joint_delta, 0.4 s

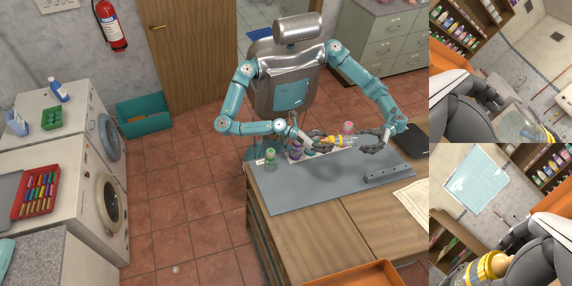R joints 55 40 -57 115 0 -30 149, 561 -32 1141, 29 96 0, 96 -29 0, 39, tips 16 20 124, 21 73 125, 4 73 125. L joints 63 34 -48 69 139 -48 12, 599 91 1138, -30 -96 1, -96 30 0, 66, tips 15 -6 124, 21 -87 125, 4 -87 125. Torso joints 322. Base. Camera 1177 -623 2063, -64 10 -76, 26 96 -9

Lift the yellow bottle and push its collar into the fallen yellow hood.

R496498504499495503502485t502521496i499486497m500493498 L492494492537483538519501t500499500i500500500m500500500 B500500500
